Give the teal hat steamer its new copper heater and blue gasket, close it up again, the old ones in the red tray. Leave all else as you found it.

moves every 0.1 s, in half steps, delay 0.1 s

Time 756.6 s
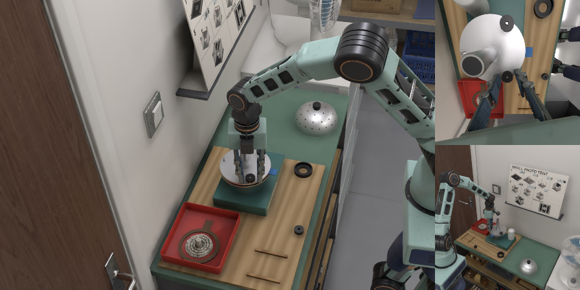C544 R499795524501600500600499505036e555671485

R500498500500390500500
R500500500499388502500
R500502500499388502500e509496525
R500500500500390500500
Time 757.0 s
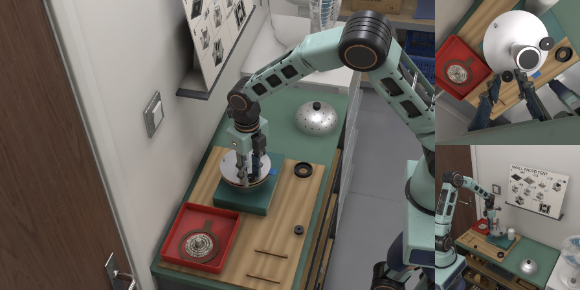C544 R499795524501600500563500578036e558669492

R500500500500390500500
R500500500500390500500
R500500500500390500500
R500500500500390500500
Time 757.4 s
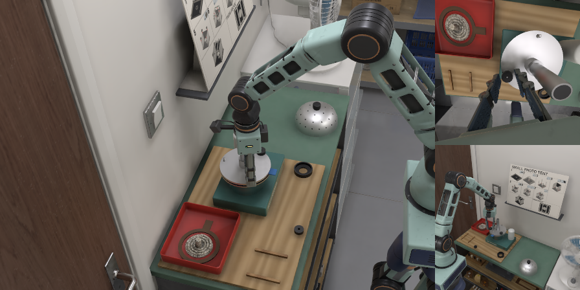C544 R499795524501600500484500599036e560668497

R500500500500390500500
R500500500500388500500
R500500500500390500500
R500500500500390500500
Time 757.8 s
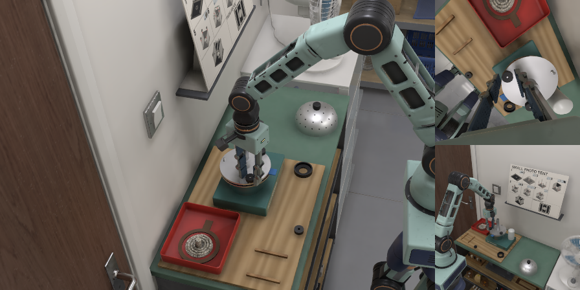C544 R498795524501600500415501553036e562668503

R500500500500390500500
R500500500500390500500
R500500500500390500500
R500500500498390499500
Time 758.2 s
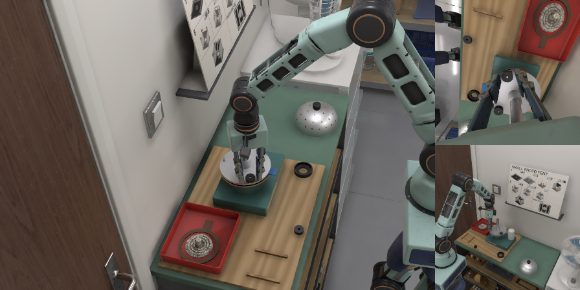C544 R498795524501600500404501472036e564668510

R500502500498394499500
R500500500499414502500
R500500500499440502464
R500500500500468500500
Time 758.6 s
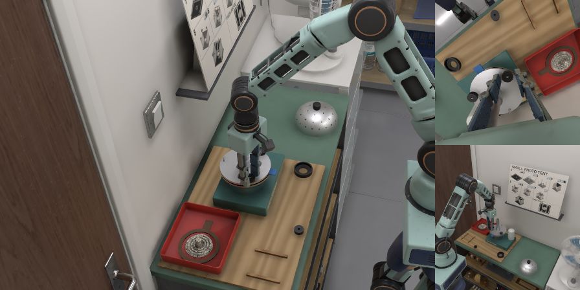C544 R498795524501600500445500416036e566670516

hold
R501500498500498500500
hold
hold
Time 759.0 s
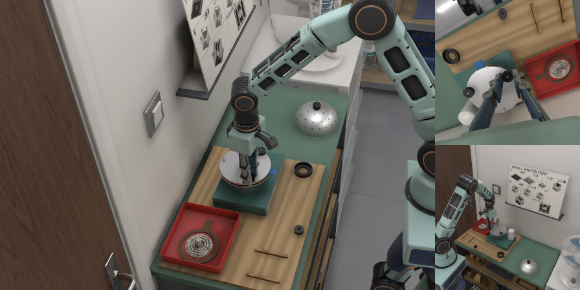C544 R498795524501600500454500411025e566670517

R500500500500508500500
R502500501500550500500
R500500500500594500500
R500500500500612500500
